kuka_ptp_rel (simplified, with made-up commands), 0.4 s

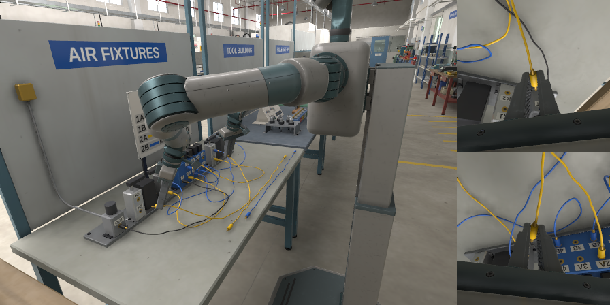R joints 73 28 -98 114 -129 91 -63, 570 -123 954, 32 -16 -94, 45 89 0, 13. L joints 92 61 -123 116 -127 62 -83, 570 407 953, 31 16 -94, -46 89 0, 13. Torso joints 858. Base. Camera -47 1017 1448, 44 -83 -35, -89 -45 -5

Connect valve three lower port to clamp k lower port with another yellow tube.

R: PTP_REL {A1 0.41, A2 -4.14, A3 -2.00, A4 -9.44, A5 -0.98, A6 -10.32, A7 -16.92}
R: GRIP(0.0)
L: PTP_REL {A1 -1.12, A2 -3.95, A3 -0.82, A4 -8.67, A5 3.63, A6 -10.06, A7 -18.61}
L: GRIP(0.0)
